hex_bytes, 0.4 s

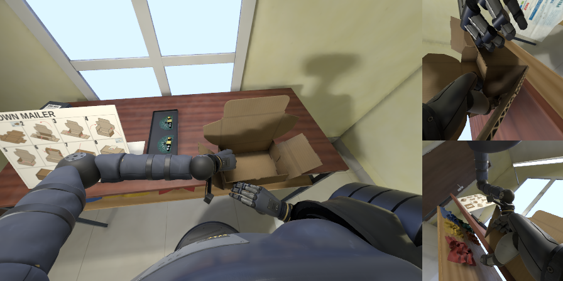R 104 564 148, -68 60 42, -60 -79 15, 72, tips 15 3 124, 21 90 125, 4 90 125, -12 91 122, -25 91 108. L 47 567 297, -15 82 56, -99 -10 -13, 0, tips 14 -38 124, 20 -51 125, 3 -49 124, -12 -47 120, -27 -48 108. Base. Head -16 54. Camera 1407, 0 81 59, 100 0 0

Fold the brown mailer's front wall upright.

79B78E72C80080080040B8008008008008008008008008008008008007E780F7F880C8028057D0579810FFF800800800800800800800800800800800800800800800800800800800800
